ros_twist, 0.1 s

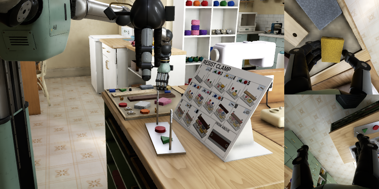R 455 -370 343, 0 0 -100, 0 100 0, 126, tips 0 -75 145, 23 74 147, 0 74 147, -23 74 147. L 531 648 29, 0 0 -100, 36 93 0, 56, tips 0 37 145, 23 -36 146, 0 -37 147, -23 -37 147. Base. Camera 471 -995 461, -4 96 -28, 100 5 0

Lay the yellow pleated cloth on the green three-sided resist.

right_twist: {linear: {x: 0.000, y: 0.000, z: 0.000}, angular: {x: 0.00, y: 0.00, z: 0.00}}
right_gripper: {position: 0.126}
right_thumb: {thumb_x: 0.000, thumb_y: 0.000, thumb_z: 0.000}
right_index: {index_x: 0.000, index_y: 0.000, index_z: 0.000}
right_middle: {middle_x: 0.000, middle_y: 0.000, middle_z: 0.000}
right_ring: {ring_x: 0.000, ring_y: 0.000, ring_z: 0.000}
left_twist: {linear: {x: 0.000, y: 0.000, z: 0.000}, angular: {x: 0.00, y: 0.00, z: 0.00}}
left_gripper: {position: 0.037}
left_thumb: {thumb_x: 0.000, thumb_y: -0.028, thumb_z: -0.005}
left_index: {index_x: 0.000, index_y: 0.022, index_z: -0.003}
left_middle: {middle_x: 0.000, middle_y: 0.018, middle_z: -0.004}
left_ring: {ring_x: 0.000, ring_y: 0.026, ring_z: -0.004}
cmd_vel: {linear: {x: 0.000, y: 0.000}, angular: {z: 0.00}}
